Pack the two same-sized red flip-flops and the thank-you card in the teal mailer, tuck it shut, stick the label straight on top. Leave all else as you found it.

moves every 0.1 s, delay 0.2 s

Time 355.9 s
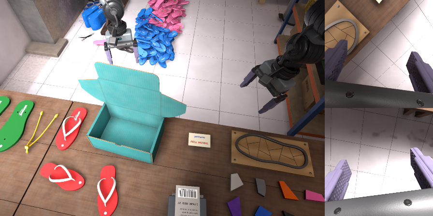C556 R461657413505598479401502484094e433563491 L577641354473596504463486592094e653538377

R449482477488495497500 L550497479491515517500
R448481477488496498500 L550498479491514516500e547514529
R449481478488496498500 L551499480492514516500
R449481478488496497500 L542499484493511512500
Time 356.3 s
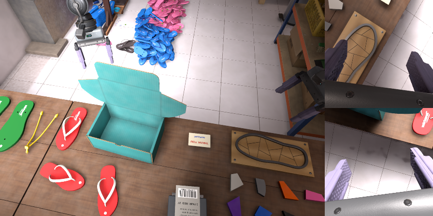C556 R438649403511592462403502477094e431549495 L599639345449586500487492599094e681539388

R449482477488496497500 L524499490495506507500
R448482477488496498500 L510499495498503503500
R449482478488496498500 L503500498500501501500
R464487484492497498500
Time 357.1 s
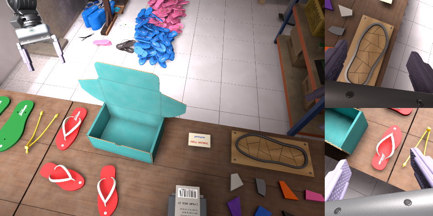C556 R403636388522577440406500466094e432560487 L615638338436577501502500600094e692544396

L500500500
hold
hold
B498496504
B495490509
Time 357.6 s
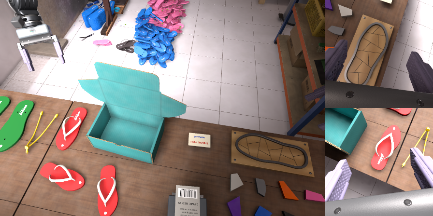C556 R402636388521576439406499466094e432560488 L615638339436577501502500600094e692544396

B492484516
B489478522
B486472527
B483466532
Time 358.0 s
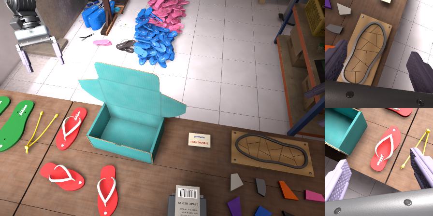C556 R402636386523577440407499464094e429560487 L615638342436577499499500600094e691544402

B481461538
B479456543
B477452547
B475448551
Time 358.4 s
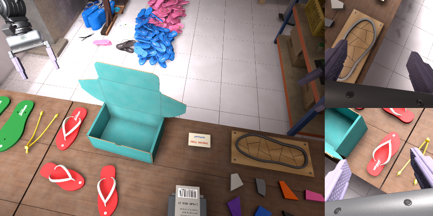C556 R399636379529577442411499455094e416560482 L616638356436577493489500599094e686544423

B474444555
B473441557
B472438559
B471437561
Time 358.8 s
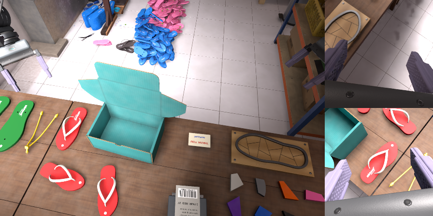C556 R397636367537577448419500441094e397560471 L615638379438577483474500597094e673544455

B471436562
B471435562
B471436562
R499499499 B471437561
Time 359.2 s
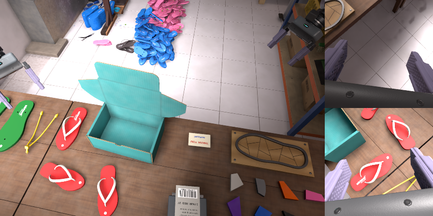C556 R396636352547577456431500427094e377560455 L608638405442577472456500590094e651544491

B471439560
B472441558
B474443555
B475446552
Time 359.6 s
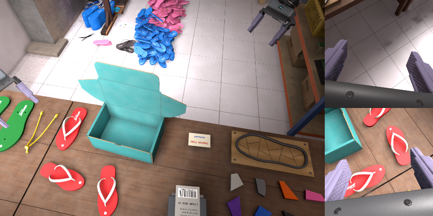C556 R398636338554577465446500416094e360560435 L596638429449577461440500580094e622544522

B477450548
B479455543
B481460539
B483466534
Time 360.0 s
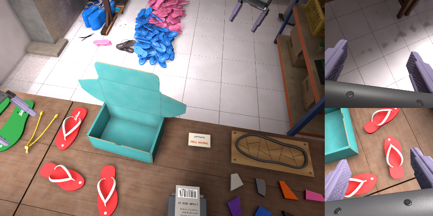C556 R402636325559577474461499408094e349560415 L582638448456577454428500569094e593544544

B485471529
B488477523
B491483517
B494489511
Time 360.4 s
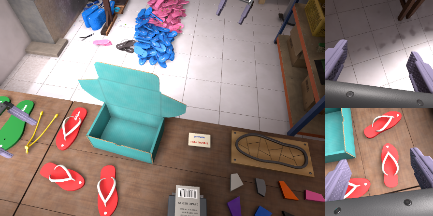C556 R406636318561577481471500404094e343560401 L572638459461577449421500561094e572544556

hold
hold
hold
hold
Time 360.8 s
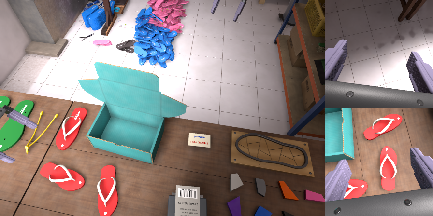C556 R407636315562577483475499403094e342560396 L568638463463577448419500558094e565544559

hold
R500501500 L500501500
R500505500e500505500 L500505500e500505500
R500511500e500511500 L500511500e500511500
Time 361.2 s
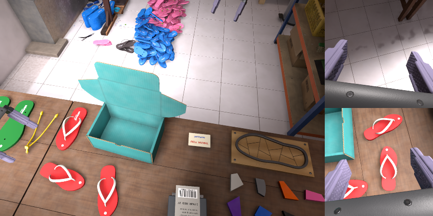C556 R407636316562577483474499403094e342560397 L568638462463577448419500558094e565544559

R500517500e500517500 L500517500e500517500
R500521500e500521500 L500521500e500521500
R500526500e501524500 L500525500e500524499
R500525500e501523500 L500525500e500523499
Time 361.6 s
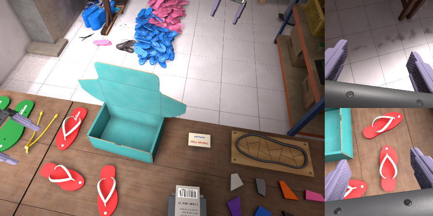C556 R407641316562577483474499403094e342564397 L569643462463577448419500558094e565548559

R500523500e501522500 L500523500e500522499
R500517500e500518500 L500518500e500519501
R500516500e499516500 L500516500e500516501
R500519500e500519500 L500520500e500519500
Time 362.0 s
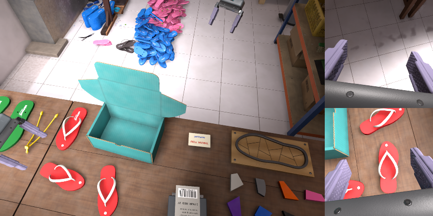C556 R407652316562576483474500403094e342575396 L568654462463577448419500558094e565559558

R500518500e500519500 L500519500e500519500
R499518500e500518500 L500518501e500518501
R500517499e500517500 L501516500e500517501
R500519500e500519500 L500519500e500519500
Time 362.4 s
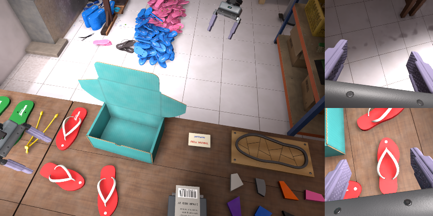C556 R407660316562577483474500403094e342583396 L568662463463577448419500558094e565567558

R500520500e500520500 L500520500e500520500
R500519500e500519500 L500519500e500519500
R500519500e500519500 L500518500e500518500
R500518500e499518500 L500518500e500518500
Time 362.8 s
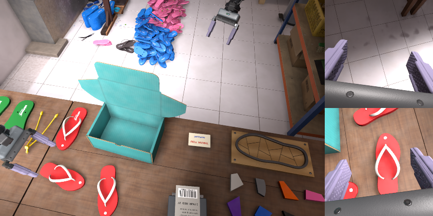C556 R407668316562577483474499403094e342591396 L568670463463577448419500558094e565575558

R500514500e498517500 L500515500e500518502
R500507500e498511500 L500508500e500513501
Le500504501
hold
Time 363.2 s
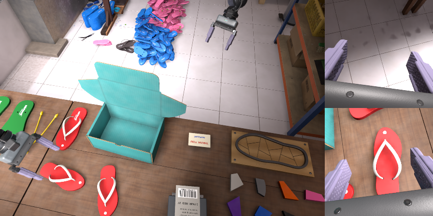C556 R407676316562577483474499403094e342599397 L569678463463577448419500558094e565583559

L500501500
hold
hold
R501516497500502500492
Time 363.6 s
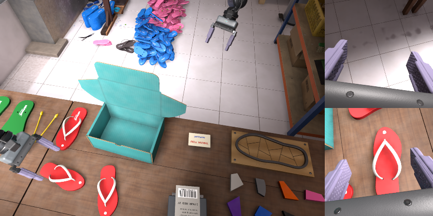C556 R407676315562576483474499403094e342600397 L569678462463577448419500558094e565584559

R503531494501503500500
R506535496501503500500
R507531496
R506529496
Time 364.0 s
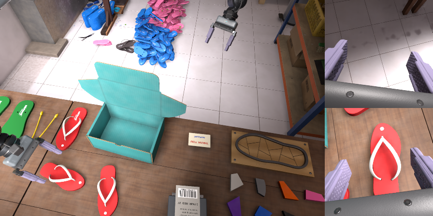C556 R408683314562577482472500404094e345604396 L568678462463577448419500558094e565584559

R507525497
R505515498
hold
R499500499
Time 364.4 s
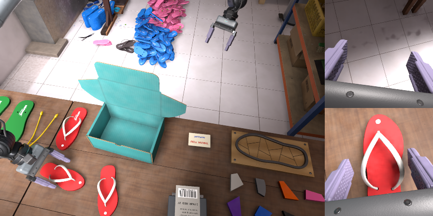C556 R411696313562577482471500404086e352613394 L568678462463577448419500558094e565584559

hold
R500500500500500500497
hold
R500500500
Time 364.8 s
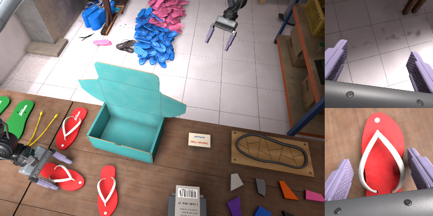C556 R411697313561577481471500404086e353613394 L568678462463577448419500558094e565584559

R500500500500500500497
hold
R500500500500500500497
hold
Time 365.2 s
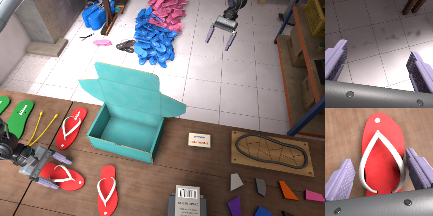C556 R411697313561577481471500404081e353613394 L568678463463577448419500558094e565584559

R500500500500500500497
hold
R500500500500500500497
hold
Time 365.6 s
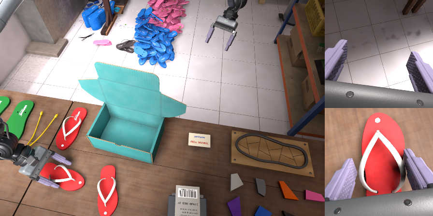C556 R411697313561577481471500404075e353613394 L569678463463577448419500558094e565584559

R500500500500500500497
hold
R500500500500500500497
hold
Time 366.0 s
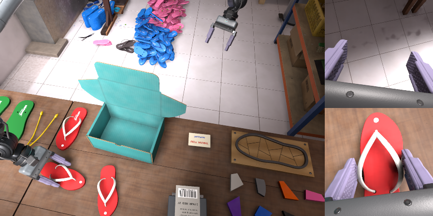C556 R411697313561577481471500404069e353613394 L569678463463577448419500558094e565584559

R500501500500500500497
hold
R500501501500500500497
hold
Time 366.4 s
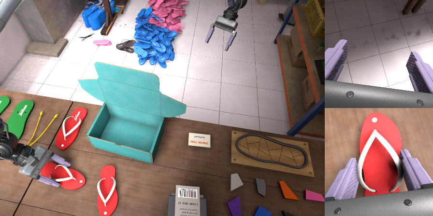C556 R411697313561577481471500404065e353613394 L568678463463577448419500558094e565584559

R500501501500500500497
hold
R500500501500500500497
hold
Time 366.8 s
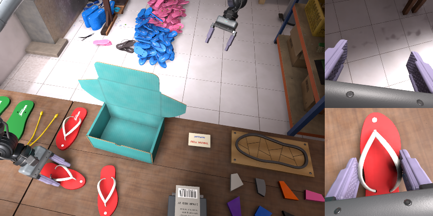C556 R411697313561577481471500404062e353613394 L569678462463577448419500558094e565584559

R501500500500500500497
hold
R500500500500500500497
hold
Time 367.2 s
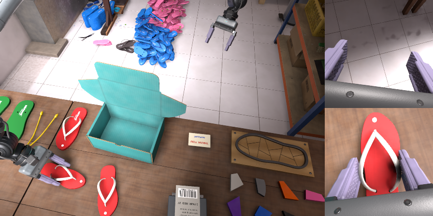C556 R411697313561577481471500404060e353613394 L568678463463577448419500558094e565584559

R500500500500500500497
R501497500
R503482501500500500497
R508465504
R518458511500500500497
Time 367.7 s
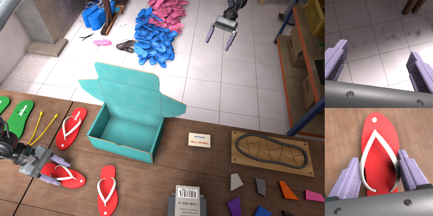C556 R412696313561577481471500404058e353613394 L569678463463577448419500558094e565584559

R530458518
R537461522501500500497
R539463522
R540465523
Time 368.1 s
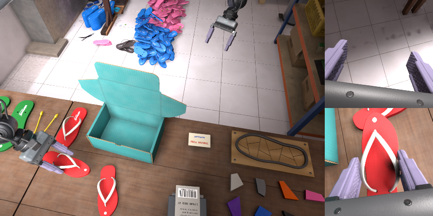C556 R421678319561577481470500404056e345604396 L568678462463577448419500558094e565584559

R541470524500499499497
R545479527
R548488528
R549499529500500500497
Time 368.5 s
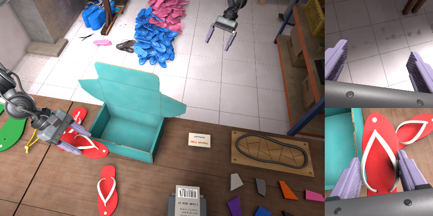C556 R439663329561577481471500404056e344601395 L568678462463577448419500558094e565584559

R549508528
R549513528
R545514527e529528497
R527509517500500500497
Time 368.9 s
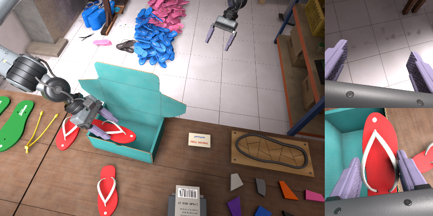C556 R461664342561577481471500404055e353609392 L568678463463577448419500558094e565584559

R508503505
R499500499
hold
R500503501
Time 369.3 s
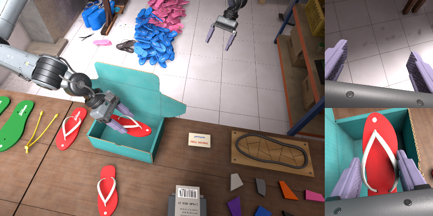C556 R471667347561577481471500404055e361617392 L569678463463577448419500558094e565584559

R502515505
R502528508
R501535507
R501535504
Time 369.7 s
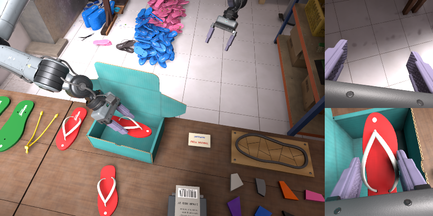C556 R471672349561577481471500404054e361618392 L569678462463577448419500558094e565584559

R501536502
R500535500
R499530500
R499523500
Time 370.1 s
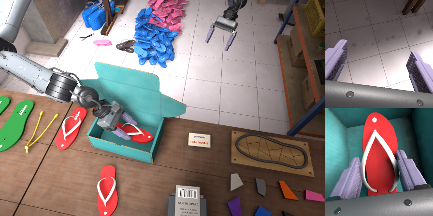C556 R472688350561577481471500404054e362624395 L569678463463577448419500558094e565584559

R500512499
R500504500
hold
hold
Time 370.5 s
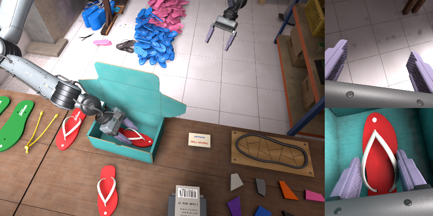C556 R472696350561577481471500404054e363628396 L569678463463577448419500558094e565584559

R500500500500500500531
hold
hold
hold
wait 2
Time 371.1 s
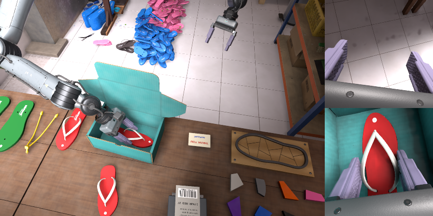C556 R472696350561577481471500404062e363628396 L569678463463577448419500558094e565584559

R500496500
R499476501
R498455500
R496445498
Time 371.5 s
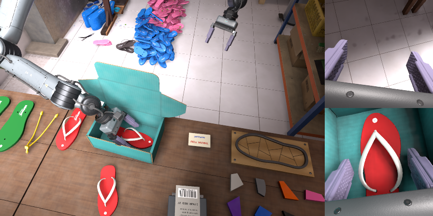C556 R472695350561577481471500404085e363627396 L569678463463577448419500558094e565584559

R496447496500502500500
R492460482500511500500
R488476464501522500500
R484488451501529500500
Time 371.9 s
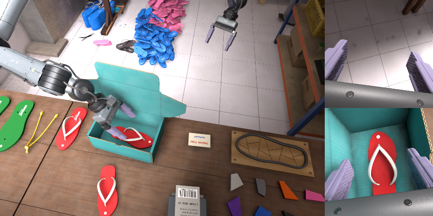C556 R470674350561576480469500405085e359618393 L568678462463577448419500558094e565584559

R482497445500533500500
R482502446499534500500
R483506450499535500500
R483513454500535500500
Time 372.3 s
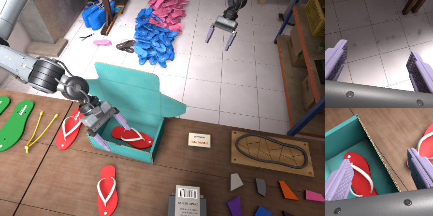C556 R463667330548577458434501425085e362617391 L568678462463577448419500558094e565584559

R483521457500534501500
R485535465500534501500
R488543475499532500500
R493531489499520501500
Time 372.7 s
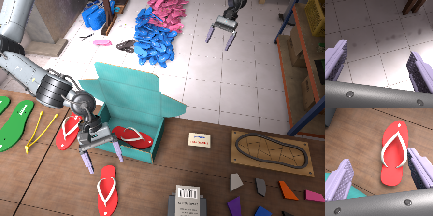C556 R456672309521577440405501468085e374622390 L568678462463577448419500558094e565584559

R497511497
hold
R499500500500500500500
R501501501
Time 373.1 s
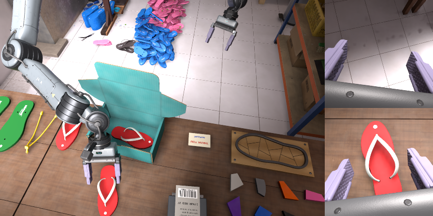C556 R452684302501577436400500499085e384626390 L569678463463577448419500558094e565584559

R501502500
R500508497
R500516495
R500520495
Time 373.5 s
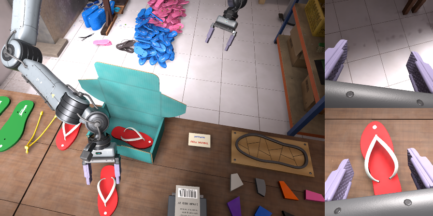C556 R452685302501577436400500499085e384626390 L569678463463577448419500558094e565584559

R500519494500501500500
R500519494
R500517494
R499511497
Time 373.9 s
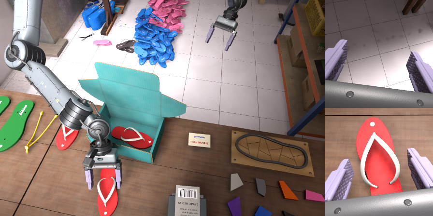C556 R452692300500577436400500499085e388627391 L569678463463577448419500558094e565584559

hold
hold
hold
R500500499500500500497
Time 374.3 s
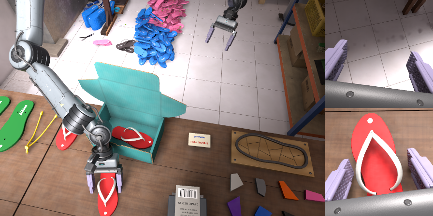C556 R452697298500577436400500499085e390628391 L569678463463577448419500558094e565584559

hold
hold
hold
R500500501500500500497
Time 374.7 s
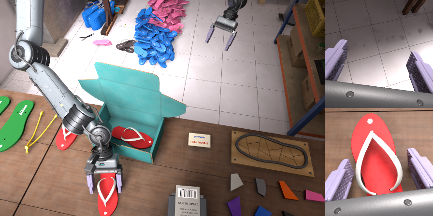C556 R452697298500577436400500499085e390628391 L569678463463577448419500558094e565584559

hold
R500500500500500500497
hold
R500500500500500500497
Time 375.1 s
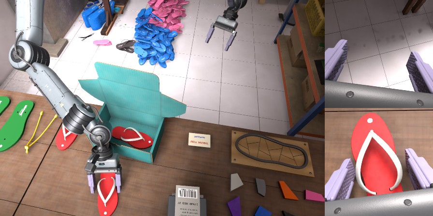C556 R452697298500577436400500499076e390628391 L569678463463577448419500558094e565584559

R500500500
R500500500500500500497
hold
R500500500500500500497
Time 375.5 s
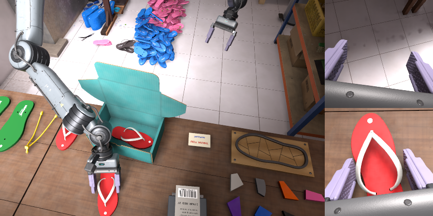C556 R452697298500577436400500499070e390628391 L569678463463577448419500558094e565584559

hold
R500500500500500500497
hold
R500500500500500500497
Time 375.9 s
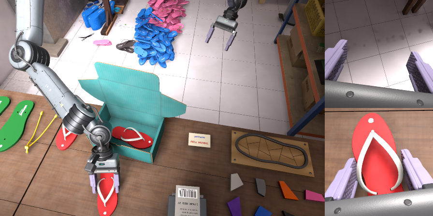C556 R452697298500577436400500499065e390628391 L569678463463577448419500558094e565584559

hold
R500497500500500500497
R500481501
R502462503500496500497
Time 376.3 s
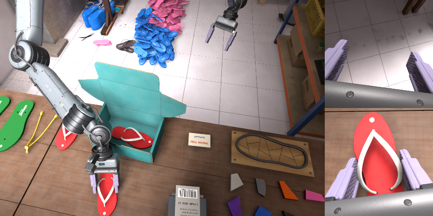C556 R452697298500577436400500499063e390628391 L569678463463577448419500558094e565584559

R505451508500484500500e473490496
R509450515500472500497
R512457527500466500500
R516467538500465500497
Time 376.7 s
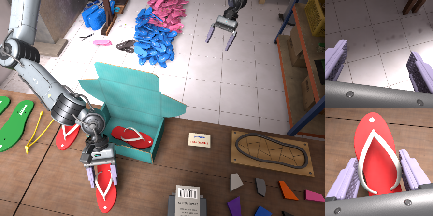C556 R454680301511577437401500483061e383625390 L569678462463577448419500558094e565584559

R519480547501465500500
R520491552501465500497
R519497553500465500500
R518500553500466500497
